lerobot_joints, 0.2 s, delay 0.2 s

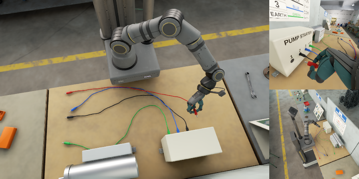R joints -71 50 -18 85 142 -68 -1, 440 297 97, 62 3 -78, 5 -100 -1, 2, tips 14 27 90, 15 47 92, 5 38 53. Torso joints 574. Base. Camera 616 -18 918, -41 5 -91, 19 98 -3
{"j1.pos": -70.7, "j2.pos": 49.6, "j3.pos": -18.0, "j4.pos": 85.0, "j5.pos": 141.7, "j6.pos": -67.7, "j7.pos": -0.6, "grip.pos": 3, "thumb_x.pos": 14.5, "thumb_y.pos": 27.4, "thumb_z.pos": 90.0, "index_x.pos": 15.4, "index_y.pos": 47.1, "index_z.pos": 91.6, "middle_x.pos": 5.3, "middle_y.pos": 37.8, "middle_z.pos": 52.9, "t1.pos": 573.9, "forward.pos": 0.0, "left.pos": 0.0, "turn_left.pos": 0.0}

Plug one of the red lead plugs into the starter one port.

{"j1.pos": -63.1, "j2.pos": 61.1, "j3.pos": -16.4, "j4.pos": 70.6, "j5.pos": 143.5, "j6.pos": -70.3, "j7.pos": -2.5, "grip.pos": 0, "thumb_x.pos": 17.5, "thumb_y.pos": 37.4, "thumb_z.pos": 86.0, "index_x.pos": 18.4, "index_y.pos": 36.1, "index_z.pos": 84.6, "middle_x.pos": 5.3, "middle_y.pos": 37.9, "middle_z.pos": 52.8, "t1.pos": 574.0, "forward.pos": 0.0, "left.pos": -0.1, "turn_left.pos": 0.0}
